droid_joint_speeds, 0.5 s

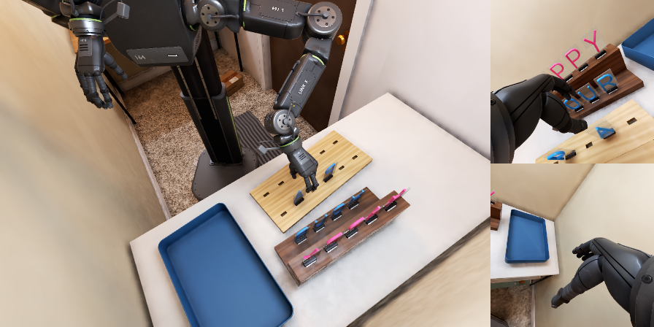R joints 147 15 -109 121 101 -69 100, 385 23 516, 0 0 -100, 100 0 0, 81, tips 13 -10 103, 18 89 104, 3 90 105, -11 90 102, -24 88 86. L joints 5 81 -32 112 22 -62 95, 447 478 198, 11 6 -99, -70 -70 -12, 50, tips 13 -8 104, 20 -71 105, 5 -71 105, -8 -35 54, -18 -33 49. Torso joints 875. Base. Camera 796 439 865, -51 -18 -84, -12 98 -14

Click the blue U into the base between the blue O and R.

[0.00, 0.00, 0.00, 0.00, 0.00, 0.00, 0.00, 0.00, 0.000, 0.000, 0.000, 0.000, 0.000, 0.000, 0.000, 0.000, 0.000, 0.000, 0.000, 0.000, 0.000, 0.000, 0.000, -0.01, 0.01, 0.00, 0.01, 0.00, 0.00, 0.02, 0.37, 0.000, 0.000, 0.000, 0.000, 0.000, 0.000, 0.000, 0.000, 0.000, 0.001, 0.002, 0.004, 0.000, 0.000, 0.000, 0.000, 0.000, 0.000, 0.000]
